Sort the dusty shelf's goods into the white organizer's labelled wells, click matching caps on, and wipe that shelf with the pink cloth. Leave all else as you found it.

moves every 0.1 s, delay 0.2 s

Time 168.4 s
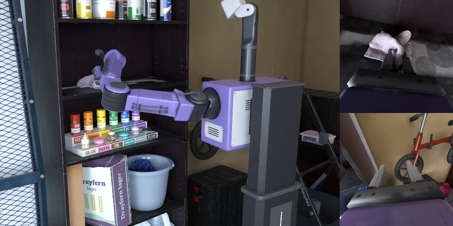C513 R565616743462500593593500538055e645572733 L414562696447554566578501563022e452558579

R499502503 L554514551
L553514551498500498500
L554514551498502498500
L554514551498505498500
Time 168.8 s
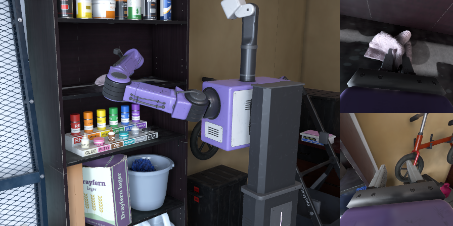C513 R565616743462500593593500538055e645572733 L433562712447554566578500563022e451551593

L555514551498507499500
L555514551498507499500
L555514551498508499500e515496550
L555514552498508498500
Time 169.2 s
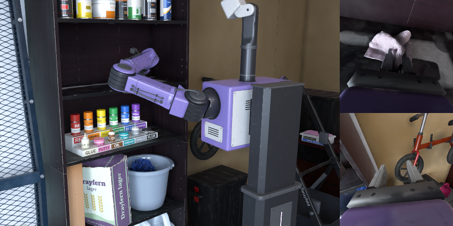C513 R565616743462500593593500538055e645572733 L451562728451554568581500558022e454545609

L556514551498508498500
L558514546499507499500
L561514525499507499500
L561514504498506499500
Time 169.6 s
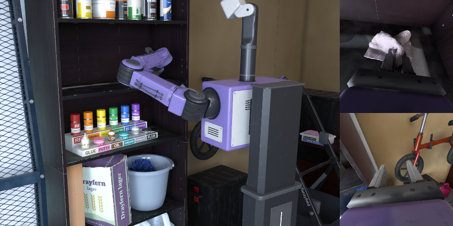C513 R565616743462500593593500538055e645572733 L472562746457554572586500551022e463542630

L545514499498505498500
L524514510
L495514530
L475514546497502499500
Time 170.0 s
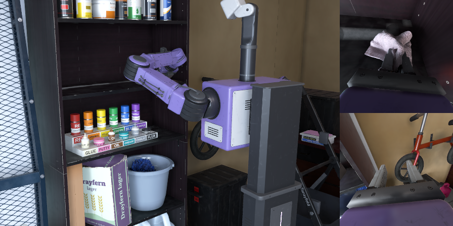C513 R565616743462500593593500538055e645572733 L487562747460553574588500547022e466539634

L458514556
L450514557
L449513555501501500500
L455512554502501501500
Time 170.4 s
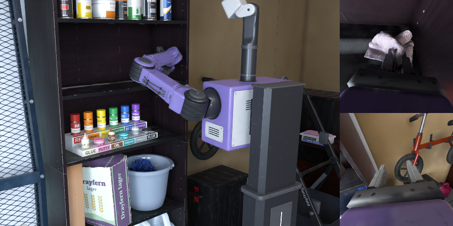C513 R566616743462500593593500538055e645572733 L478563763462555574589500546022e472543644

L475512555503501502500
R498502503 L496512554503501502500
L508512543
L509513529
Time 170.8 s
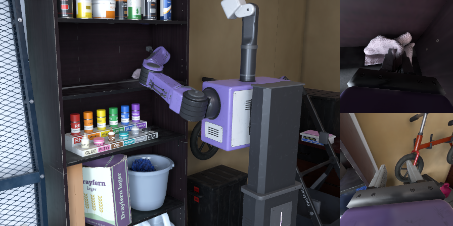C513 R565616743462500593593500538055e645572733 L468562779461552576589500546022e484549656

hold
hold
R498503505 L499513511499502500500
hold
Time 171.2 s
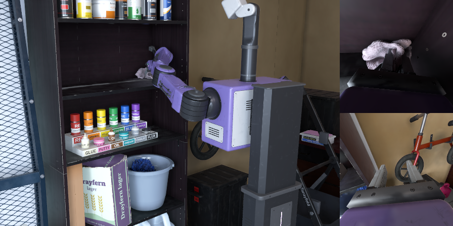C513 R565616742462499593593500538055e645572733 L470562784460551576588500547022e493551661

hold
L492513496
L485513482
R497503504 L487514487
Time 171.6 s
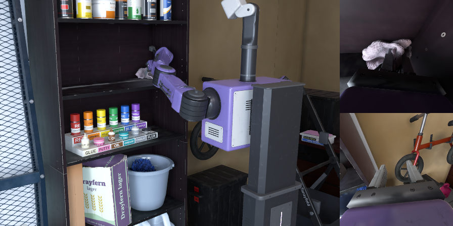C513 R566616742462499593593500538055e645572733 L470562784459551576588501547022e493551662

L495513504
L503513518
R498501502 L505513521
L498513509498500499500
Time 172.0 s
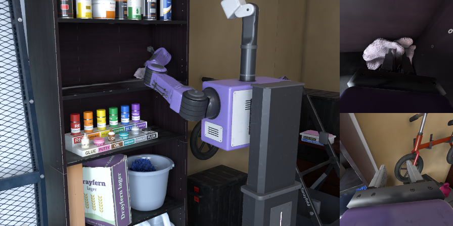C513 R565616743462499593593500538055e645572733 L469562781461551577589500546022e484550657

R499503505 L491514491497501498500
L491514468496502497500
L496514447495501497500
L492514439
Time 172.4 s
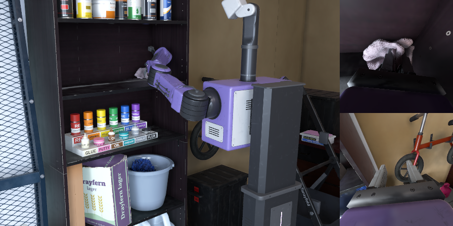C513 R566616743462500593593500538055e645572733 L469562782460551576589500546022e488550659

L482514443
L470514456e464506458
L464514466
L466514475496500499500
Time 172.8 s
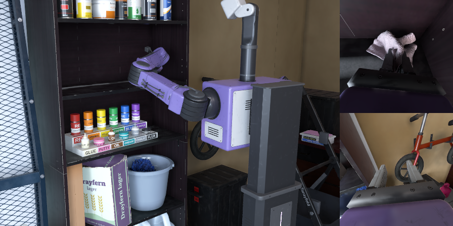C513 R566616743462500593593500538055e645572733 L464562760461553576589500546022e466546638

L472514482
L482514490
hold
hold
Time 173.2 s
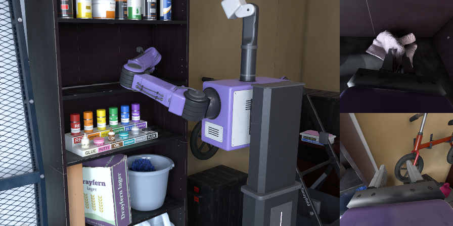C513 R566616743462500593593500538055e645572733 L456562753462554575589500546022e461547632

hold
hold
L483514492498498499500
L471515483498495499500
L455515470498491499500
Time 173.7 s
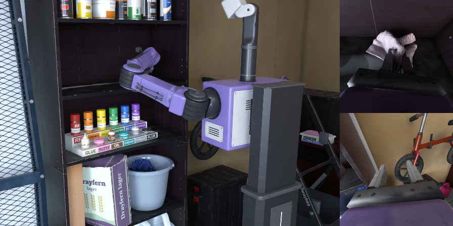C513 R566616743462500593593500538055e645572733 L456562753462554575589500546022e461547630

L446514462497489499500
L440514457497487499500
L439515455497487499500
L441514455497490499500
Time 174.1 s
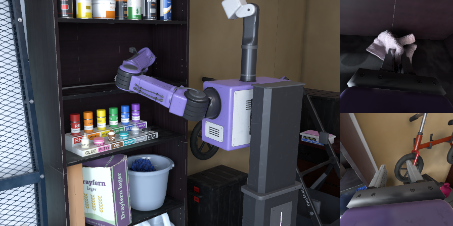C513 R566616743462500593593500538055e645572733 L445562745456553572585499552022e457548623

L442514454497493499500
L442514454
L441514454
L442514454498497499500
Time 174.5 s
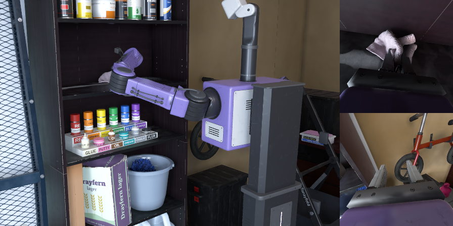C513 R566616743462500593593500538055e645572733 L427562729449554567579500561022e453549610

L442514454
R497501501 L442514454
L442514454
L442514454
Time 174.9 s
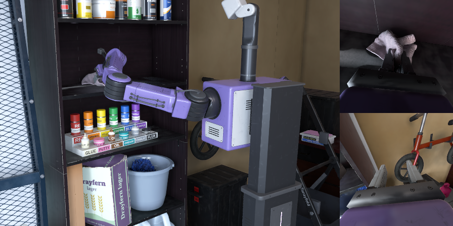C513 R566616743462500593593500538055e645572733 L407562712448554566579500562022e451554594

L442514454
L441514454
L442514454
L447514458
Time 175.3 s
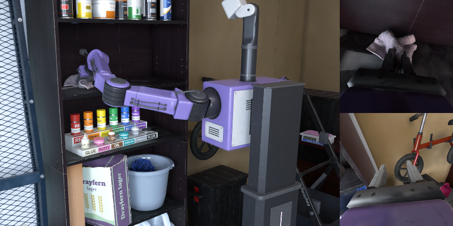C513 R566616743462500593593500538055e645572733 L390562697448554566579500562022e451557586

L453514463
L464514473
L473514481
L483514489
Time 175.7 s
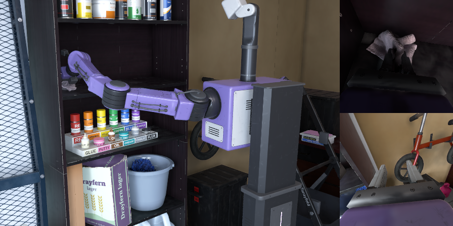C513 R566616743462500593593500538055e645572733 L374562683448554566579500562022e451558584

L488514494
hold
hold
hold
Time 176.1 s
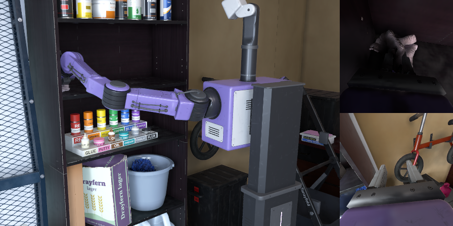C513 R566616743462500593593500538055e645572733 L370562680448554566579500562022e451558584

L487514499498495499500
L481514501499491500500
L474514503501486502500e497502513
L470513505503483503500e497503515
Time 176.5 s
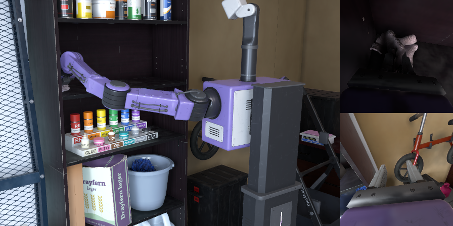C513 R566616743462500593593500538055e645572733 L370562680447554565577500563022e451558584

L467512506504481505500
L466512507505482506500
L466512508504485506500
L469512508503488504500
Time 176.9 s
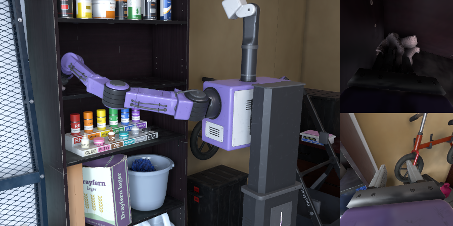C513 R566616743462500593593500538055e645572733 L362562681433549557565500576021e450558588

L474512507501492502500
L483513504500494501500
L501513493
L514513485
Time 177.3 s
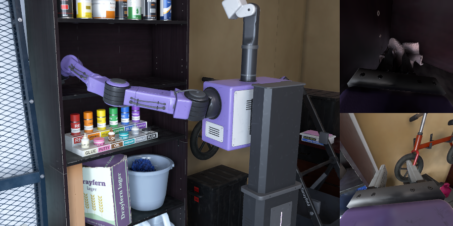C513 R566616743462500593593500538055e645572733 L354562683425543550555500583021e450558595

L506513491
L491513503
L480513512
L481513512
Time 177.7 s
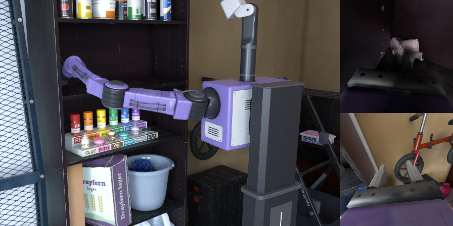C513 R566616743462500593593500538055e645572733 L357562681424542549554500584021e450558591

L493514501499496497500
L510514486497494495500
L528515473495493491500
L543515467493495487500
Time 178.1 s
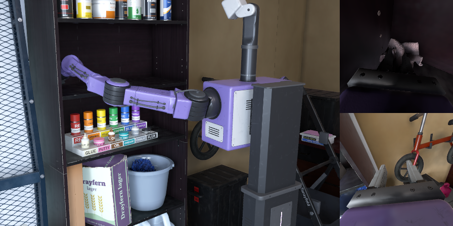C513 R566616743462500593593500538055e645572733 L355562682423543547552500585021e450557593

L554515478494497488500
L559515496495498492500
L562514512
L562514518
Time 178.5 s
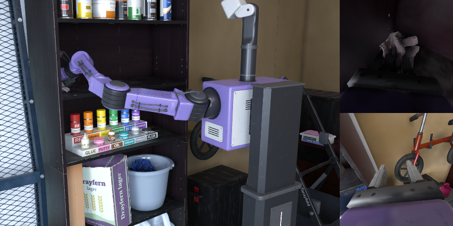C513 R566616743462500593593500538055e645572733 L373563674426553542549499587021e452558581

L557514518
L548514515
L534514511
L522514508
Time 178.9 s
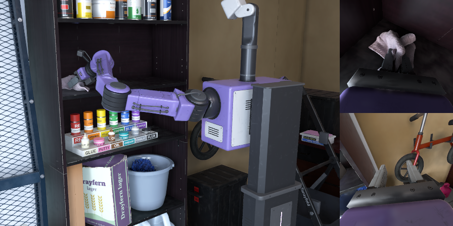C513 R566616743462500593593500538055e645572733 L393563679426553541549500587021e452558578

L511514505
L505514504
hold
hold
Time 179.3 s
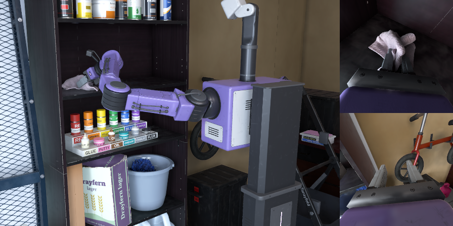C513 R565616743462500593593500538055e645572733 L398563680426553541549500587021e452558579

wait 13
L506505499499499499500
L512495496501499501500
L521480490502499505500
L526466486504499508500
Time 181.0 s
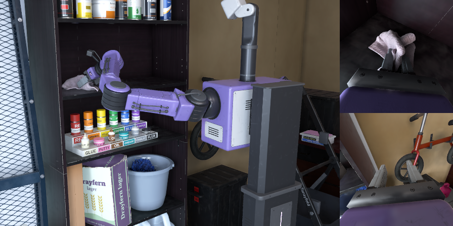C513 R565616743462500593593500538055e645572733 L399563680426553541549500587021e452558579

L530458484504499508500
L529460486503499506500
L528467490501499502500
L530472493499499498500
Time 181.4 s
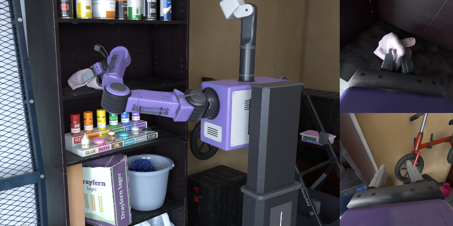C513 R565616743462500593593500538055e645572733 L409551676422545543549500587021e454558574

L540477494498499495500
L553481493496499493500e500483510
L563492492496499493500e500485509
L567502492496499494500
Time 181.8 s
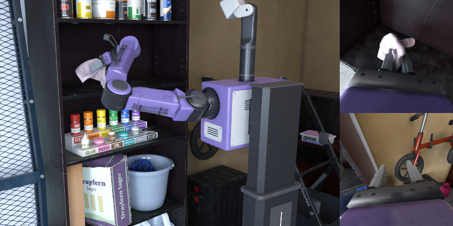C513 R565616744462500593593500538055e645572733 L418543673422546543548500587021e454555575

L567512492497499495500
L566517493497500496500
L564522494498500496500
L563527497498500496500
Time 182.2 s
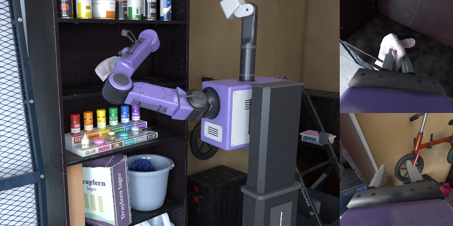C513 R565616743462500593593500538055e645572733 L444542670426553541548500588021e455548578

L559534502498500496500
L555541508497501496500
L547547517
L540549525499502498500
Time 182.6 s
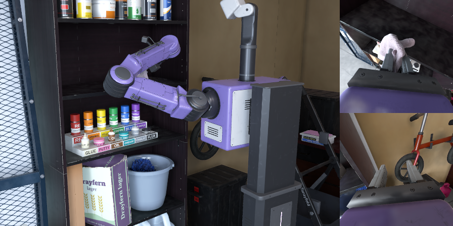C513 R565616743462500593593500538055e645572733 L465552669428557540549500587021e455542584

L531550534500503500500
L525548541501505501500
L519546547501505502500
L515543551502505503500
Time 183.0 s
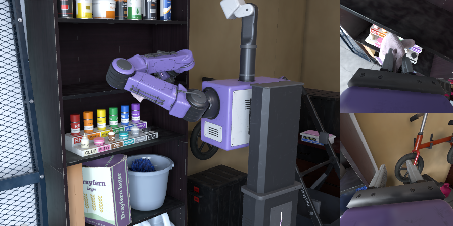C513 R565616743462500593593500538055e645572733 L478566676430558541550500586021e455539596

L512541554503505504500
L510539555503506505500e508519551
L509538556504506505500
L508538556504507505500
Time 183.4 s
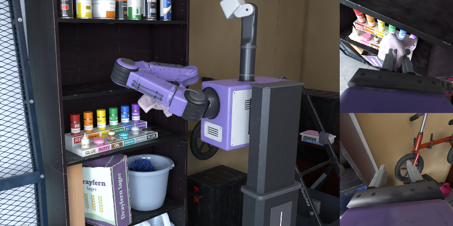C513 R565616743462500593593500538055e645572733 L484582693430555545554500584021e457541616

L508538556504507505500
L508537557504507505500
L508536557503506504500
L507536558503506504500
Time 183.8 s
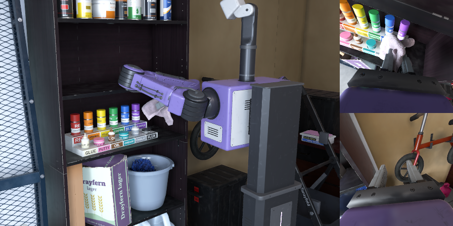C513 R565616743462500593593500538055e645572733 L487597715430548552560500580021e464551637

L505534559502507502500
L503532561501507501500
L494531557499506498500
L485531551498505497490
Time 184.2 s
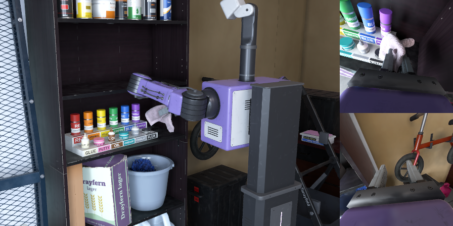C513 R565616743462500593593500538055e645572733 L490609735431544557564500577021e471562649

L478532539497504496500
L477532528496503496500
L483532515496502496500
L491529507497502497500
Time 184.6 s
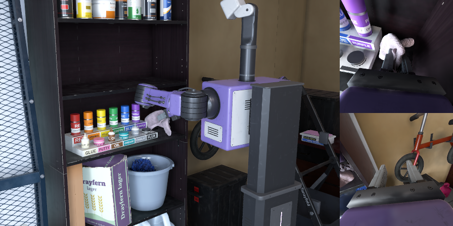C513 R565617744462500593593500538055e645572733 L485621752435548558567500575020e476573654

L497523502
L499514500499502499500
L499506500
hold
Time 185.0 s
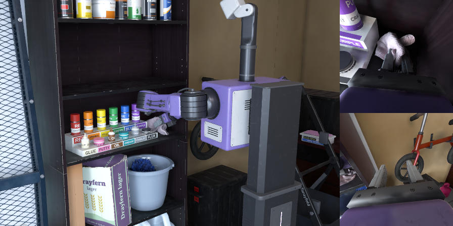C513 R565616743462500593593500538055e645572733 L482630755437552557567500574020e477578654

L499501500
hold
hold
hold
hold
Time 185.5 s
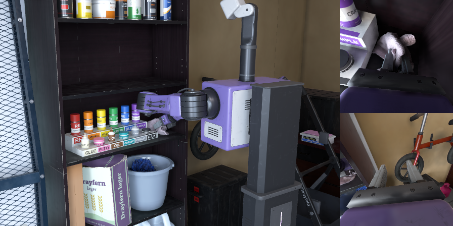C513 R565616743462500593593500538055e645572733 L482631755437553557568500574020e476578654

hold
L500500500500502500540
L500499500500501500540
L500498500500501500540
L500496500500500500511
L500487500501501501500
L501478499502500502500
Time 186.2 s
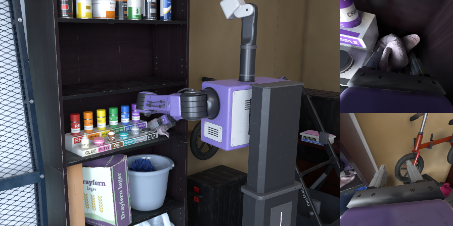C513 R565616743462500593593500538055e645572733 L482631755438553558568500573070e476578653

L506469495504500504500
L512467489505500505500
L522468479507500507500
L530471471508500508500
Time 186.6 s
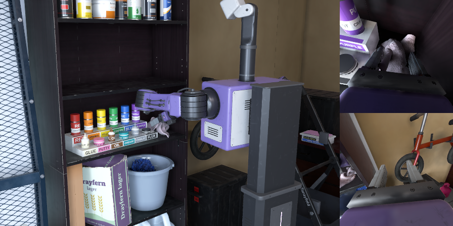C513 R565616743462500593593500538055e645572733 L483623754436549560568500573070e475572653

L538480462506500507500
L543490456504500505500e505480503
L545498455
L545501459
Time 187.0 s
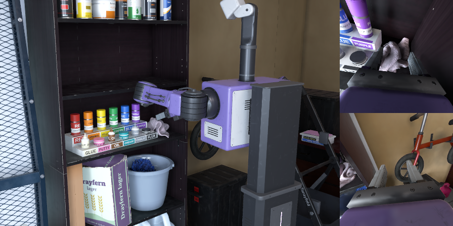C513 R565616743462500593593500538055e645572733 L492614745433539563569499573070e474566652

L538501468
L530501476
L518501485
L510500492
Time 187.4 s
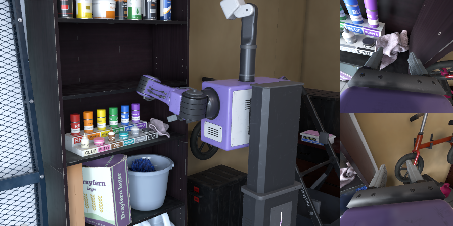C513 R565616743462500593593500538055e645572733 L508614730433537564569500572070e480559656

hold
L502500499
hold
hold
